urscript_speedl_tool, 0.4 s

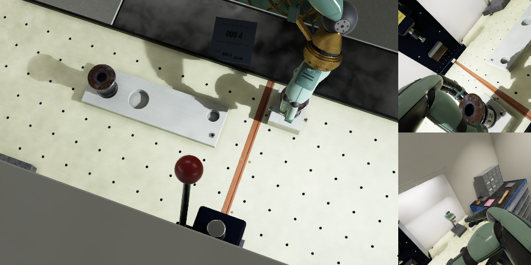R -69 742 709, 17 36 -92, -98 9 -15, 81, tips 13 -10 103, 18 89 104, 3 90 105. L 139 1095 379, 0 100 0, 48 0 88, 51, tips 16 -2 104, 17 -65 105, 3 -65 105. Camera 1182, -3 96 28, 100 3 0

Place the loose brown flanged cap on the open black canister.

speedl(in_tool([-0.001, 0.002, -0.005, 0.00, 0.00, 0.00]), a=5) # right
rq_move(0) # right
set_thumb([0.000, 0.000, 0.000]) # right
set_index([0.000, 0.000, 0.000]) # right
set_middle([0.000, 0.000, 0.000]) # right
speedl(in_tool([0.002, 0.003, -0.002, -0.01, -0.01, -1.05]), a=5) # left
rq_move(65) # left
set_thumb([-0.005, -0.006, 0.000]) # left
set_index([0.001, -0.022, 0.000]) # left
set_middle([0.000, -0.023, 0.000]) # left
